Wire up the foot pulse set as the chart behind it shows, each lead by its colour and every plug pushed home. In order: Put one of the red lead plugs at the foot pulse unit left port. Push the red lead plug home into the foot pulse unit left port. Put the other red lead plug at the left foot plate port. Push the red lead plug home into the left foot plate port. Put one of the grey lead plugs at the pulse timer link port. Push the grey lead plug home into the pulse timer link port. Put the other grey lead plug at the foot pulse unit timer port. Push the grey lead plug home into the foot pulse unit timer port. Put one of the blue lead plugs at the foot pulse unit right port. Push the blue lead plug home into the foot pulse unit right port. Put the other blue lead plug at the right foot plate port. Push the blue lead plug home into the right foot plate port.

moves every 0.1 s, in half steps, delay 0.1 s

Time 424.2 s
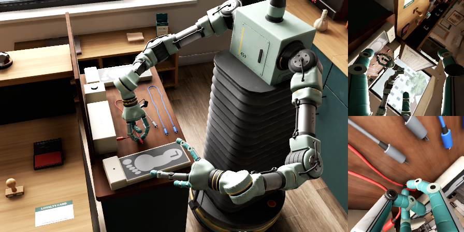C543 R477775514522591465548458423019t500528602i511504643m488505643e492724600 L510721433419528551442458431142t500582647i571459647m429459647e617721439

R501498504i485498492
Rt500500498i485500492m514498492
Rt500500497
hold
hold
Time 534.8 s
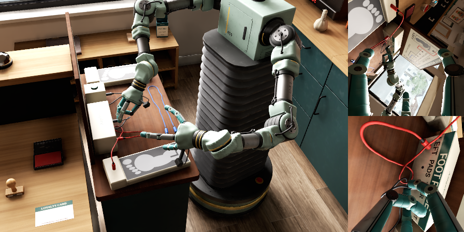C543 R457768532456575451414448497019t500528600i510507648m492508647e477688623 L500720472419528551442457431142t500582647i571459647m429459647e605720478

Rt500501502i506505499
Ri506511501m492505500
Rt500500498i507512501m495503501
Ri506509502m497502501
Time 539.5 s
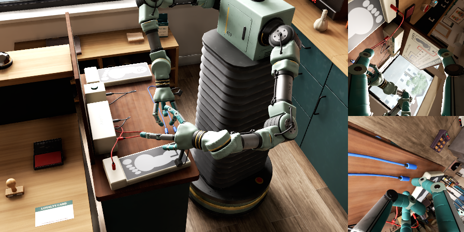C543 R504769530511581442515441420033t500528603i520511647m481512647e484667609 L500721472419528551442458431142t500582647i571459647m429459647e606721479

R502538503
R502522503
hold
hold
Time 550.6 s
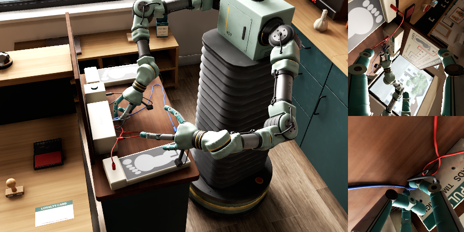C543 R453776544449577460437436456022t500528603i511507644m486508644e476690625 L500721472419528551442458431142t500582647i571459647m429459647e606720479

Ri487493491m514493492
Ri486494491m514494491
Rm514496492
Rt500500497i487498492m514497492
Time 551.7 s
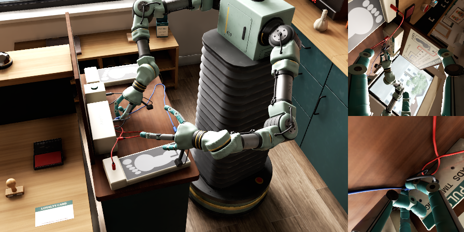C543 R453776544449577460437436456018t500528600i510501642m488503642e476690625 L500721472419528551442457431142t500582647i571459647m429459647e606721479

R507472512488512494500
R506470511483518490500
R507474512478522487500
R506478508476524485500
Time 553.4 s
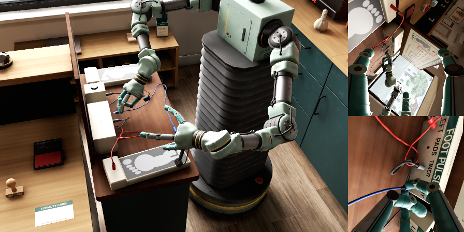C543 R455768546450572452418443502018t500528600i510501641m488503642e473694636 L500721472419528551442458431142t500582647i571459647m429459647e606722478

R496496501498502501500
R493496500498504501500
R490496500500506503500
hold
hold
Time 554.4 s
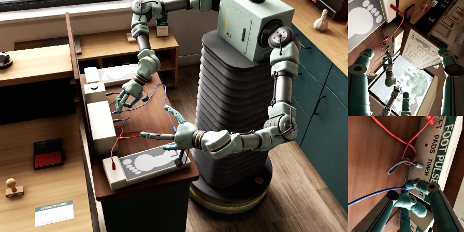C543 R453767545447571453419442504018t500528600i510501641m488503642e473695635 L500721472419528551442458431142t500582647i571459647m429459647e606722478

R497496500498504504500
R493496500
R490496500
R489496498
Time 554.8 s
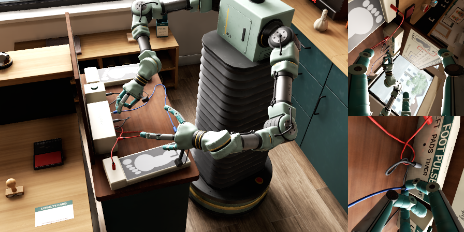C543 R453767545445569454420440507018t500528600i510501641m488503642e473696635 L500721472419528551442458431142t500582647i571459647m429459647e606722478

R487498500
R486496498
R484496499
R484496499
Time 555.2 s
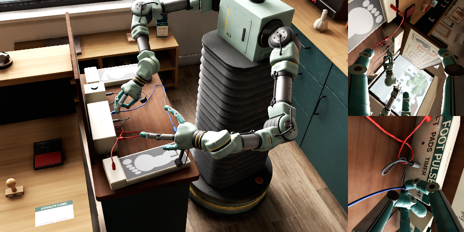C543 R451767544444569454420440507018t500528600i510500641m488502642e473696635 L500721472419528551442457431142t500582647i571459647m429459647e606722478

R484496499500500500500
hold
hold
R496498501
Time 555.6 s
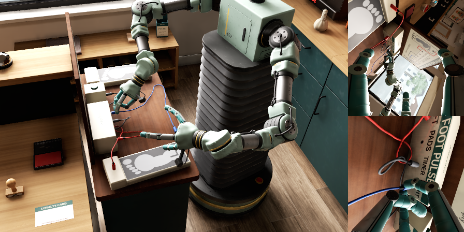C543 R449767544445569454420440507018t500528600i510497640m487500641e473696634 L500721472419528551442457431142t500582647i571459647m429459647e606722478

R502498503
hold
hold
hold
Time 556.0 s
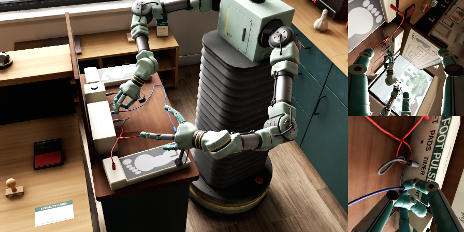C543 R449767544445569454420440507018t500528600i510498640m487501641e473696634 L500721472419528551442458431142t500582647i571459647m429459647e605722478

hold
Rt500499499i507505500m494504499
Rt500499500i506505499m494505499
Ri506505500m494505499
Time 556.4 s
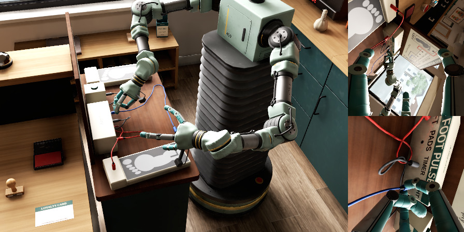C543 R450767544444569454420440507020t500528599i512500640m486502640e473696634 L500721472419528551442457431142t500582647i571459647m429459647e606722478

Rt500500501i509507503m492507501
Rt500501501i506507505m496505504
Rt500501502i501505504m502502503
Rt500501502i498503503m505500502
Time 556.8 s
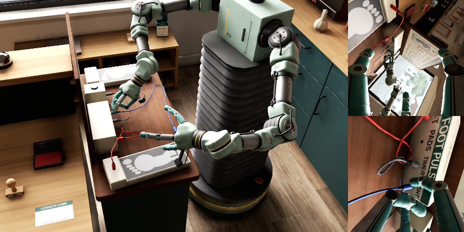C543 R449767544444569454420440507033t500528600i520508643m478510642e473696634 L500721472419528551442458431142t500582647i571459647m429459647e606722478

Ri498502502m504500502
Rm501501503
Ri500501501m499501503
Ri500500501
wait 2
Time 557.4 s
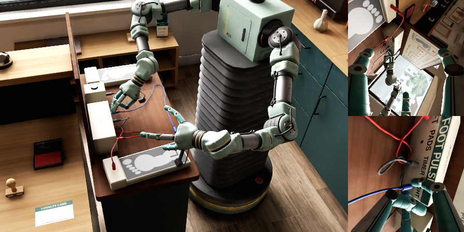C543 R449767544444569454420440507032t500529602i519511646m482510646e473696634 L500721472419528551442458431142t500582647i571459647m429459647e606722478

hold
R515500506
R526502511
R535504514
R532504513e502506499
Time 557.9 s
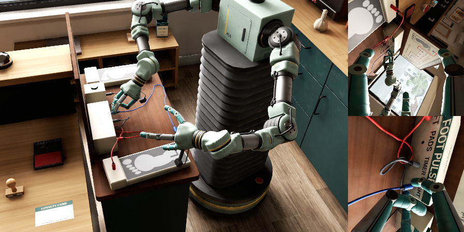C543 R451767544444569454420440507032t500529602i518510647m481510647e473696635 L500721472419528551442458431142t500582647i571459647m429459647e606722478

R523502510
hold
hold
hold
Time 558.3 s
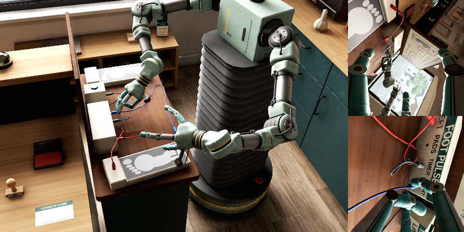C543 R455768546444569454420440507031t500529602i518510647m481510647e474697635 L500721472419528551442457431142t500582647i571459647m429459647e606721478

hold
Ri492496500m507496500
Ri493496501m507496501
Ri493496500m507496500
Ri495497499m506497499
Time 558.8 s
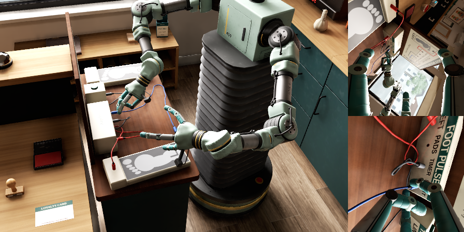C543 R455768546444569454420440507025t500529602i514508647m486508647e474697635 L500721472419528551442458431142t500582647i571459647m429459647e606721478

Rm504498499
hold
Ri498499500m503499500
Ri497498499m504498499
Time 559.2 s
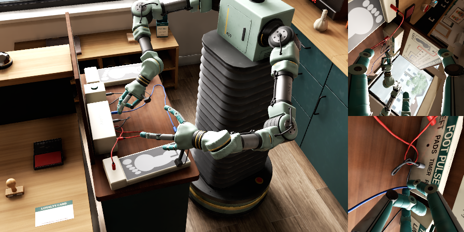C543 R455768546444569454420440507019t500529602i510506647m490506647e474697635 L500721472419528551442458431142t500582647i571459647m429459647e606721478

Rt500499498i495498499m505498499
Ri494498498m506498498
Rt500499498i493498497m506498497
hold
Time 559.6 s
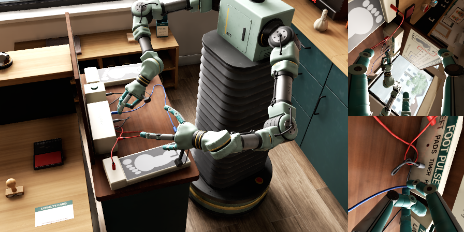C543 R455768546444569454420440507016t500528601i509505647m491505648e474697635 L500721472419528551442458431142t500582647i571459647m429459647e606721478

Ri492499496m506499496
hold
R502496503
R501494502
R500492503
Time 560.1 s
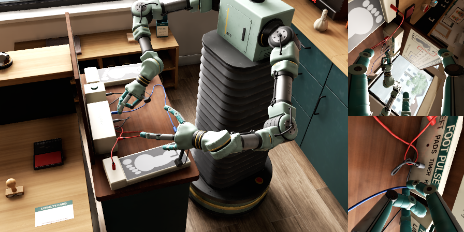C543 R455768546444569454420440507016t500528600i508505647m490505647e474697635 L500721472419528551442458431142t500582647i571459647m429459647e606721478

R497492502
R494492502
R488494501
R486496501
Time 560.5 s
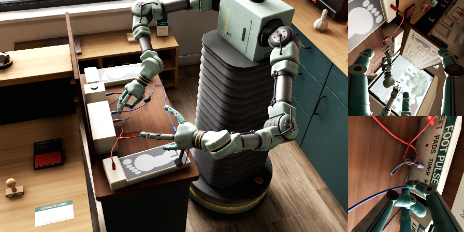C543 R455768546445569454420440507015t500527600i508504646m490504646e473696635 L500721472419528551442457431142t500582647i571459647m429459647e606721478

R483496500
R483496500i501503501m502503501
Rt500500501i502508502m503507502
R488496501i502513503m504510502
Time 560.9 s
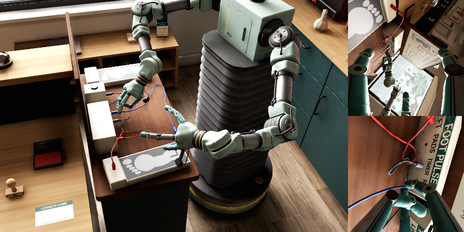C543 R453768545445570454420441506015t500528600i508500645m490502646e473696635 L500721472419528551442457431142t500582647i571459647m429459647e606721478

Rt500501502i501515503m506511501
Rt500501502i501515504m505512501
Ri499514503m505511500
hold
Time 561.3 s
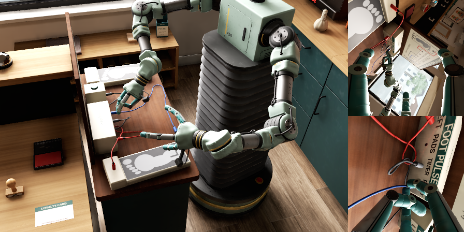C543 R454768545445570454419441506018t500528602i511505647m492506647e473696635 L500720472419528551442457431142t500582647i571459647m429459647e606721478

hold
R481496502
R480496503
R477496502
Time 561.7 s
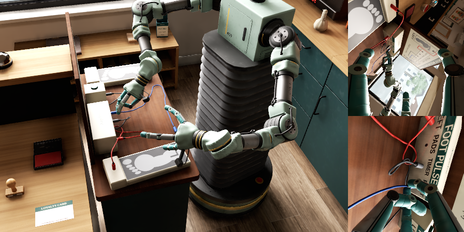C543 R454768545446570454419441506019t500529602i511506648m492507647e473696635 L500721472419528551442457431142t500582647i571459647m429459647e605721478

hold
R481496502
R481496504
hold
hold
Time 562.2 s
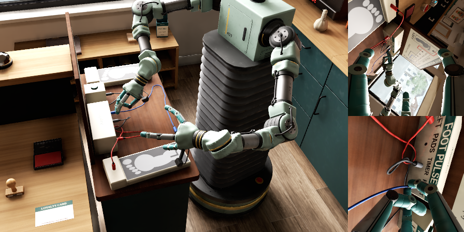C543 R453768545446570453419441506020t500529602i511507648m492508648e473696636 L500720472419528551442457431142t500582647i571459647m429459647e605721478

Rt500499498i496498498m498496499
Rt500499497i493496496m497493498
Ri490497495m497493498
Ri488503496m497497499
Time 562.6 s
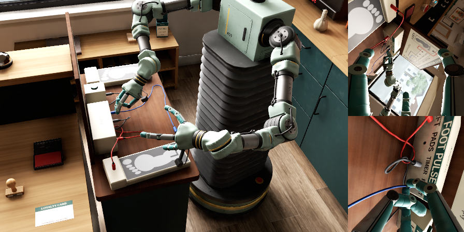C543 R451767545445569453420441506016t500528600i511501646m491503646e473696636 L500721472419528551442457431142t500582647i571459647m429459647e605721478

Ri489508497m500502500
Rt500500501i492509499m503507501
hold
hold
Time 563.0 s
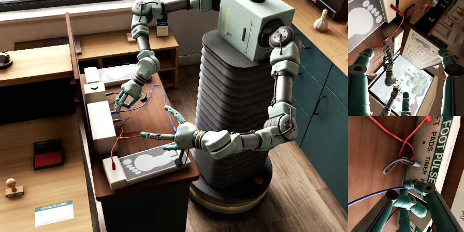C543 R451767545445569453420441506016t500528600i508500645m488502646e473696636 L500721471419528551442457431142t500582647i571459647m429459647e605721478

Rt500501503i506504500m493505500
Rt500501501m493504499
Rt500500498i507504499m493503499
Ri505507499m492503499
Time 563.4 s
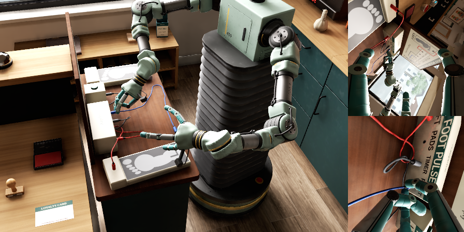C543 R451767545445569454420440506021t500528602i511500644m485506646e473696636 L500721472419528551442458431142t500582647i571459647m429459647e605721478

Ri504508499m495502500
Ri504508499m497501501
Rt500500501i506505502m500501501
Ri504502503m501502501
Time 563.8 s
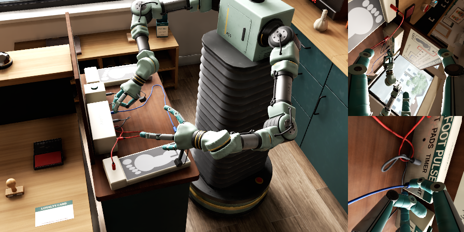C543 R450768546444569454420440507031t500528599i517509643m478508645e473696636 L500721472419528551442458431142t500582647i571459647m429459647e606721478

Rt500500502i502500503m502502501
Ri499500502
Rt500500502m501501500
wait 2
R512484506500496500500
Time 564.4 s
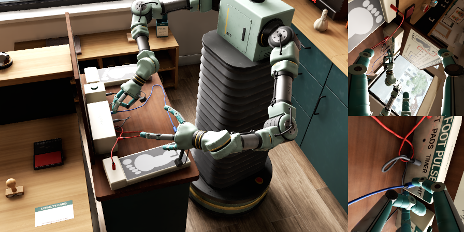C543 R450768546444569454420440507033t500528602i520511647m480511646e473696636 L500721472419528551442458431142t500582647i571459647m429459647e606721478

R524470509501492502500
R543456511504478505500e494466515
R559454509507462510500e493458518
R571456505510448513500e493452520
